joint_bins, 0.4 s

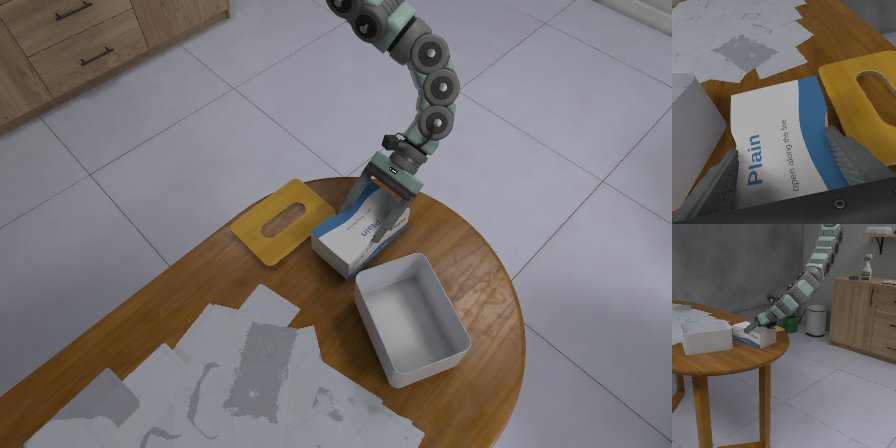R joints -14 11 -1 8 -52 -28 119, 573 -145 62, 1 -80 -60, -100 -1 0, 85. Torso joints 467. Camera 925 -554 896, -39 37 -84, 69 72 0

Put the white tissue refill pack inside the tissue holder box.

128 126 128 132 128 126 121 183 128
